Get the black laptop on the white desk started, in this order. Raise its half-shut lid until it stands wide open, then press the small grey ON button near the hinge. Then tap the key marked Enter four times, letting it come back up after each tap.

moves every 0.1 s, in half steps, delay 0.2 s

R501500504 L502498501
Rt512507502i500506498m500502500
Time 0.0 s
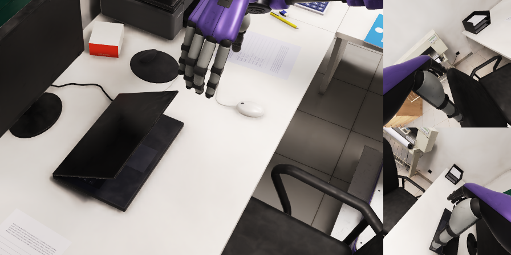C549 R538774544500600500456500410168t526482716i537682718m507683719r478684713l451681680e573789654 L673771442500600500544500590168t526518716i537318718m507317719r478316713l451319680e799706421

Rt564546501i503526488m500516498r499507498l499501499
Rt600598476i507551469m500540492r498521493l495508495 L501498504
Rt586640441i509558458m501560479r494551474l489518488
Rt516647418i507541467m501562465r493551471l482532473
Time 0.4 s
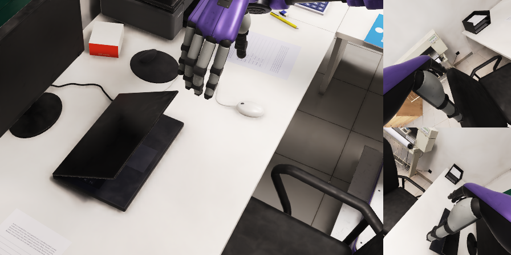C549 R538775545500600500455500411162t570507720i538697713m507694718r478688712l451679681e573789654 L674771442500600500544500590168t526518716i537318718m507317719r478316713l451319680e799706421

Rt468604437i503520481m501533477r494541470l484527474
Rt468548470i501509491m500518484r497516486l490518481
Rt485513493i501506493m500505495r499505495l495510488
Rt495493511i503490509m500462525r501477518l497506492
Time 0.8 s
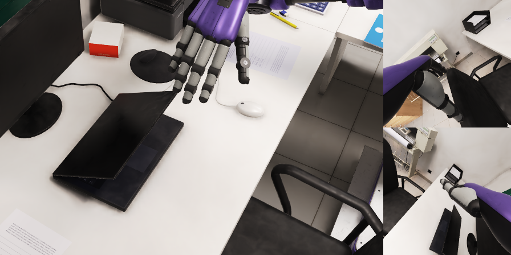C549 R538775544500600500455500411052t610673634i546743679m508760687r470747678l433708659e573789654 L674771442500600500544500590168t526518716i537318718m507317719r478316713l451319680e799706421

Rt486479524i504469525m500359530r506401536l505456528
Rt472469529i504457532m501314461r511331488l521381520
Rt461469522i502464522m502363399r511351413l530357459
Rt469484507i500478511m501451406r506426395l522405418
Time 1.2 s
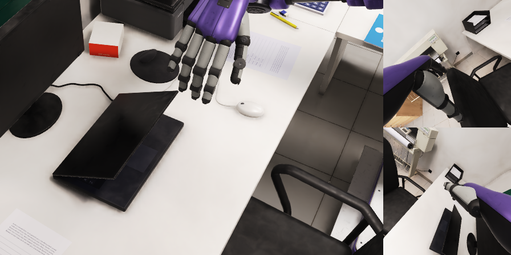C549 R538775545500600501456501410004t593664652i550725694m508663721r474680710l434687673e573789654 L674771442500600500544500590168t526518716i537318718m507317719r478316713l451319680e799706421

Rt484496496i499488505l511474430
Rt496495500m500501490l504500476
Rt501494504r500501496l502501496
R496498495501498498500t501494504r500500498l501501497e486458508
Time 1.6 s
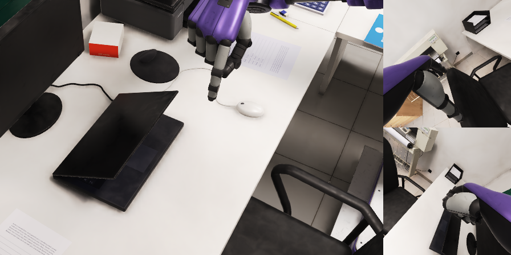C549 R538774545500600501455501411000t557643662i550694711m509570615r483566605l461564601e573788654 L674771442500600500544500590168t526518716i537318718m507317719r478316713l451319680e799706421

R487498483507496496500t500498501l500502496e475414524
R479502471511496495500l500501497e469386523
R474504466511496495500l500501498e470380513
R471506464509496495500t499500500
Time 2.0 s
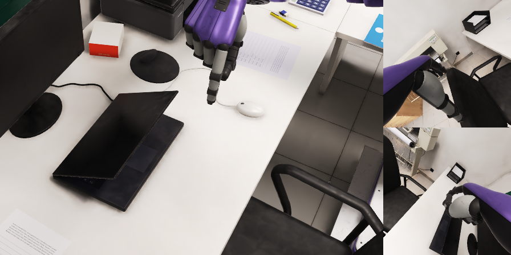C549 R536775542502600506458506410000t558637666i550693712m509570612r483566603l461565597e571782656 L674771442500600500544500590168t526518716i537318718m507317719r478316713l451319680e799706421

R472508468504500499500
R476512475499502502500
R479516479497504505500
R478520479497504505500
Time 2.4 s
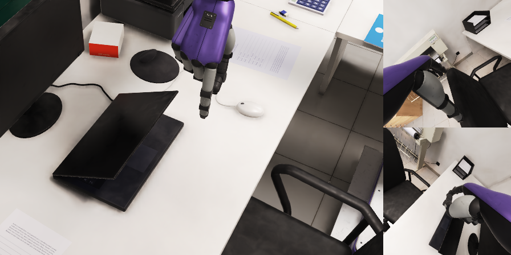C549 R530777534508598518461520410000t557637666i550693712m509570612r483566603l461566595e565753659 L674772442500600500544500590168t526518716i537318718m507317719r478316713l451319680e799706421

R477522477497506505500e502396493
R475542472493514510500e501440489
R472572466488522516500e496480487
R479586479485526519500e495540495
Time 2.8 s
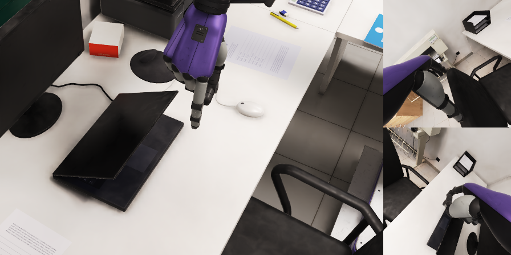C549 R525782529507597523459524412000t557637666i550693712m509570612r483566602l461566595e565731659 L674771442500600500544500590168t526518716i537318718m507317719r478316713l451319680e799706421

R492582486479526522500e498594507
R502576491477524523500e503606512
R505570495481522520500e508578508
R508570498485522519500e508542508
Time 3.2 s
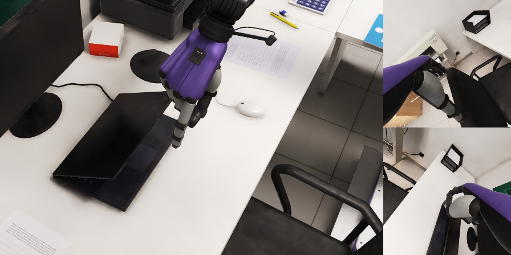C549 R520800523498599514439510421000t557637666i550693712m509570612r483566602l461566595e565743659 L674772442500600500544500590168t526518716i537318718m507317719r478316713l451319680e799706421

R509570495485522519500e508526506
R511574495486522516500e505516503
R507568494484524517500e503514495
R509568495484524517500e501520489
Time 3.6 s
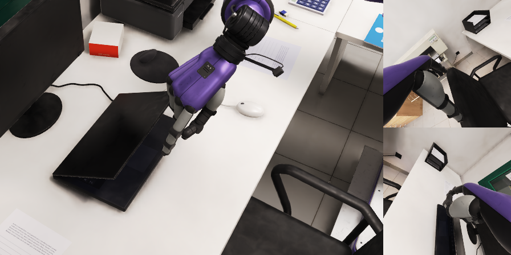C549 R519815521485599501424489436000t557637666i550693712m509570612r483566602l461566595e571772664 L674771442500600500544500590168t526518716i537318718m507317719r478316713l451319680e799706421

R507566494484522517500e503534482
R502564493484522517500e505546474
R502564493482524518500e512566463
R500560492482524516500e523590456
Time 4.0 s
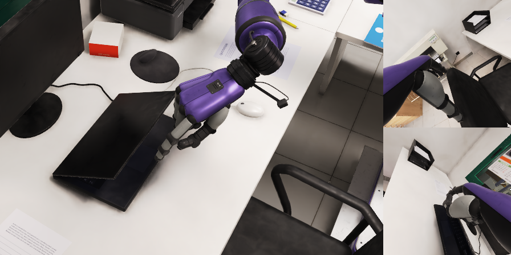C549 R518830519472596492416472454000t557637666i550693712m509570612r483566602l461566595e576784666 L674771442500600500544500590168t526518716i537318718m507317719r478316713l451319680e799706421

R500560492482524516500e531604450
R497558490482524516500e539608445
R495556491482524516500e546608441
R495548489483520513500e544594442
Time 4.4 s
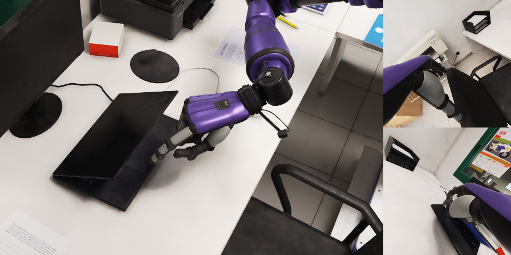C549 R516843517458590486413456477000t557637666i550693712m509570612r483566602l461566595e582800661 L674771442500600500544500590168t526518716i537318718m507317719r478316713l451319680e799706421

R493540491484518511500e539578445
R495528495488512508500
R497520497493508506500
R500510500497504503500
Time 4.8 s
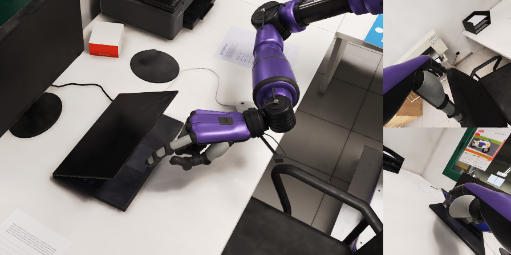C549 R514852515448584483416447495000t557637666i550693712m509570612r483566602l461566595e592819653 L674771442500600500544500590168t526518716i537318718m507317719r478316713l451319680e799706421

R502504501498502501500
hold
hold
hold
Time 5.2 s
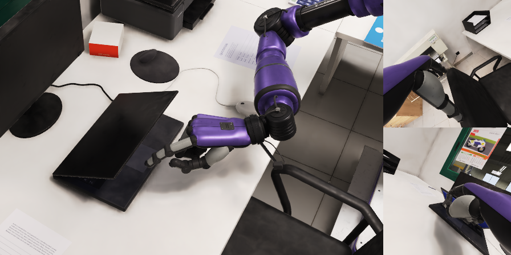C549 R514855514445582483417444501000t557637666i550693712m509570612r483566602l461566595e595823651 L674771442500600500544500590168t526518716i537318718m507317719r478316713l451319680e799706421

hold
R501496504
hold
R501496504
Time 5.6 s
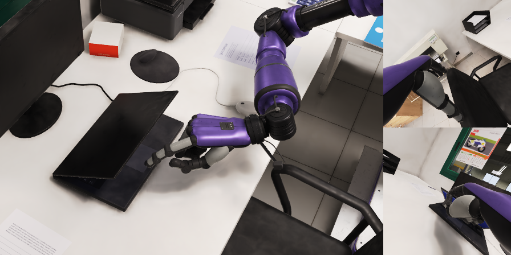C549 R513855514445582483417444501000t557637666i550693712m509570612r483566602l461566595e595823651 L674771442500600500544500590168t526518716i537318718m507317719r478316713l451319680e799706421

hold
hold
R490508507
R475518513501500502500
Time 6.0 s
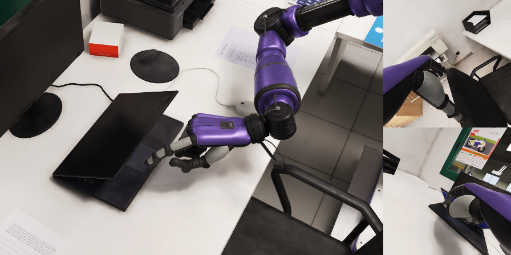C549 R513855514445582483417444501000t557637666i550693712m509570612r483566602l461566595e595823651 L674771442500600500544500590168t526518716i537318718m507317719r478316713l451319680e799706421

R458528520499500504500e498500494
R449534525498500507500e497500497
R449532525498500507500e499502496
R453522524e498502492
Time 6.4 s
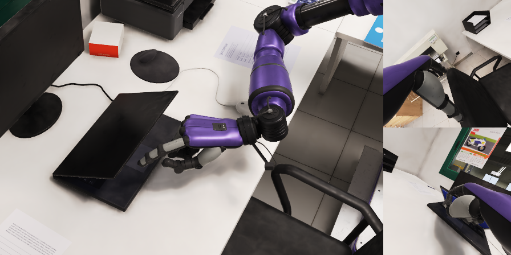C549 R506859517443581483418443501000t557637666i550693712m509570612r483566602l461566595e594822653 L674771442500600500544500590168t526518716i537318718m507317719r478316713l451319680e799706421

R460496520499500504500e493496491
R470472519499500502500e487490489
R471448521e478482490
R463430523499502498500e472472489
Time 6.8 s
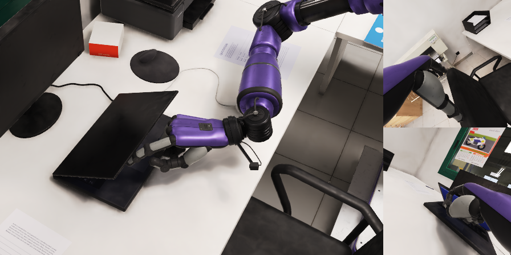C549 R497862520441579482420441500000t557637666i551689713m509570612r483566602l461566595e593819656 L673771442500600500544500590168t526518716i537318718m507317719r478316713l451319680e799706421

R454420528500504494500i499505498e465462487
R448414529502504491500e461456486
R443416533501504489500i500506498e460454484
R439422536501506489500i500507497e462454484
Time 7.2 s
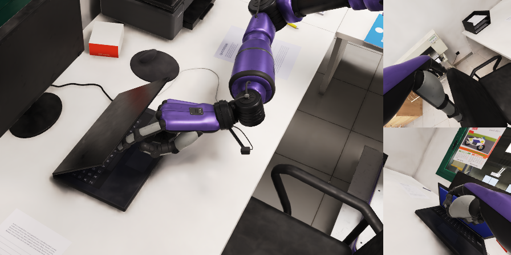C549 R489849525444581483418443500000t557637666i550689714m509570612r483566602l461566595e588811659 L674771442500600500544500590168t526518716i537318718m507317719r478316713l451319680e799706421

R434428537502506491500i501507497e464456481
R430436540502504493500i500507497e467460480
R428444541502504493500i501509497e471464479
R425450544502506493500e472466475
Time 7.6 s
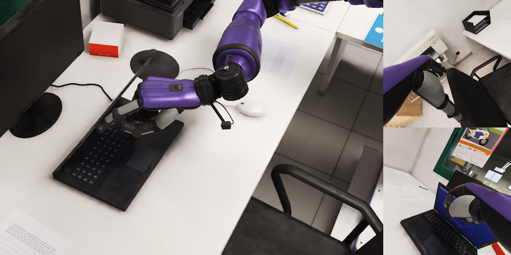C549 R476834531451586486413451501000t557637666i550689713m509570612r483566602l461566595e581798661 L674771442500600500544500590168t526518716i537318718m507317719r478316713l451319680e799706421

R424460547502506493500i500508497e474470474
R421468545500506494500e475472472
R420478548500506494500e474474466
R420484548501506496500e475478463
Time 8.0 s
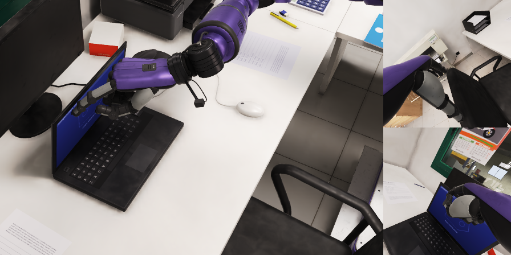C549 R460825539459590489409458501000t557637666i551692712m509570612r483566602l461566595e575787662 L674771442500600500544500590168t526518716i537318718m507317719r478316713l451319680e799706421

R422494549501506496500i499505498
R424500548501506496500
R431508544499504498500i499503499
R440512538498504501500i498502499
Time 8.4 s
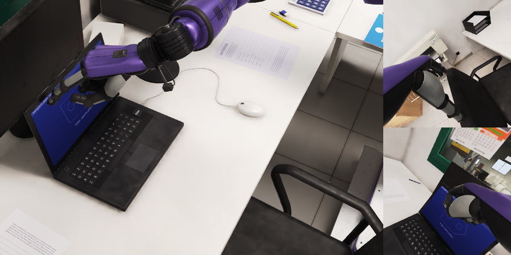C549 R442823548467594492406467502000t557637666i551695711m509570612r483566602l461566595e571779658 L674771442500600500544500590168t526518716i537318718m507317719r478316713l451319680e799706421

R457512531499504502500i499501500
R471508523499504502500i499500500
R488506516i499500500
Ri499500500
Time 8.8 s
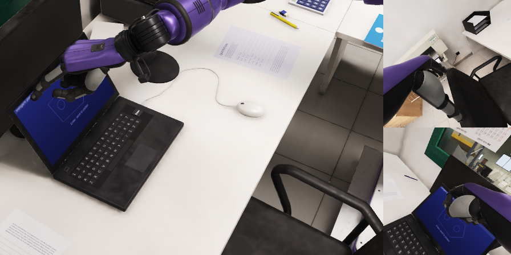C549 R431826554472596493404472502000t557637666i550695711m509570612r483566602l461566595e568777653 L673771442500600500544500590168t526518716i537318718m507317719r478316713l451319680e799706421

Ri499500500
Ri500499500
Ri500498500
R504502507500502500500i501498501
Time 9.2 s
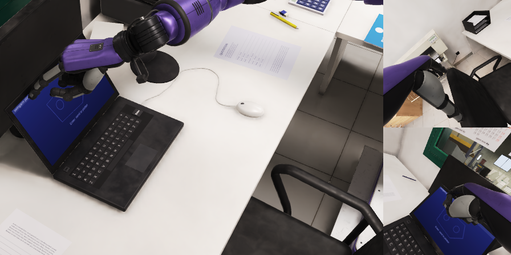C549 R429826555470595493405470503000t557637666i550695711m509570612r483566602l461566595e568777653 L674771442500600500544500590168t526518716i537318718m507317719r478316713l451319680e799706421

R507504504e493514469
R515510496501500498500
R527518486501500496500
R539526475500500492500
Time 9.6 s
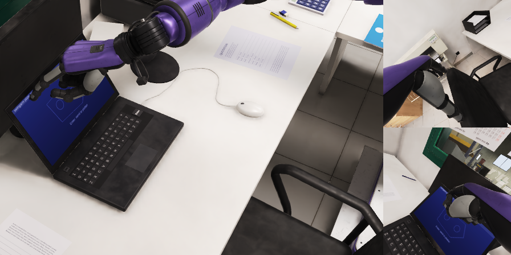C549 R430827554470595493405470504000t557637666i550693712m509570612r483566602l461566595e568777653 L674771442500600500544500590168t526518716i537318718m507317719r478316713l451319680e799706421

R547534466501500489500
R555542458503500489500
R560544454503500487500
R561546452502500485500e499544432
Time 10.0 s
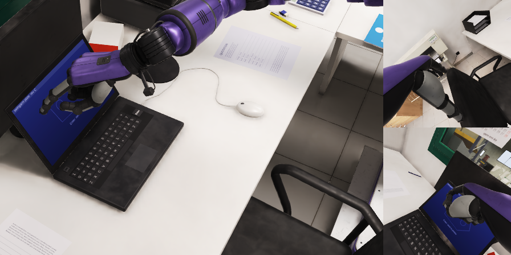C549 R439834547476597494403476504000t557637666i550692713m509570612r483566602l461566595e568781649 L674771442500600500544500590168t526518716i537318718m507317719r478316713l451319680e799706421

R555548453500500485500e499542430
R548552455501500487500
R537558462501498487500
R518564470501498489500
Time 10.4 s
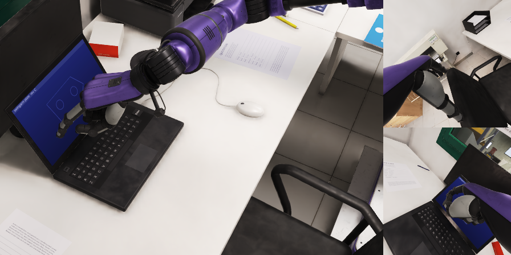C549 R452845535485599496401486505000t557637666i550692713m509570612r483566602l461566595e568788641 L674771442500600500544500590168t526518716i537318718m507317719r478316713l451319680e799705421

R503564481
R491562490497500497500
R487550497
R490536501
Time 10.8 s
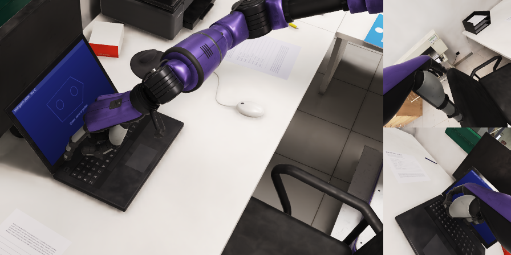C549 R455859529493600498400493504000t557637666i550692713m509570612r483566602l461566595e570795631 L674771442500600500544500590168t526518716i537318718m507317719r478316713l451319680e799706421

R494520502499500502500
hold
R500498506
hold
